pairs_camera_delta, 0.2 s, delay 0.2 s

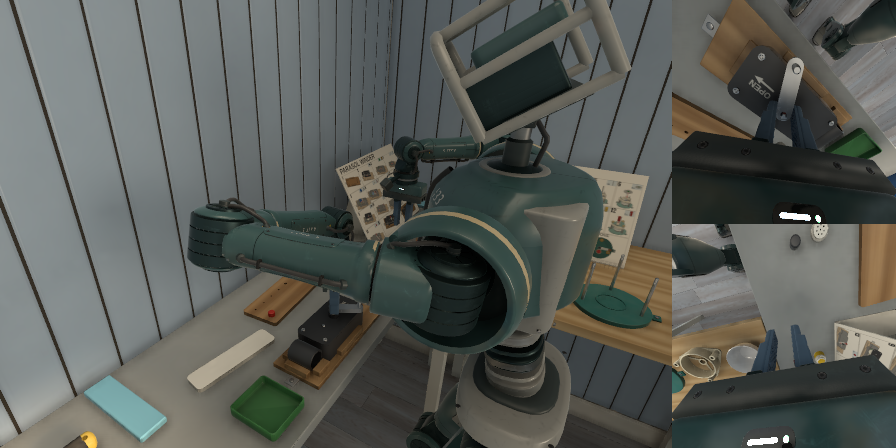R 188 -6 1104, -1 91 42, -84 -23 48, 21. L -3 186 892, 0 90 43, -4 43 -90, 21. Base. Camera 1494, 1 -90 -43

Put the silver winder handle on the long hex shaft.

R: position x=+0 y=+0 z=+0 | L: position x=+0 y=+1 z=+0 rotation rx=+0.0 ry=+0.1 rz=-0.1 grip=+15
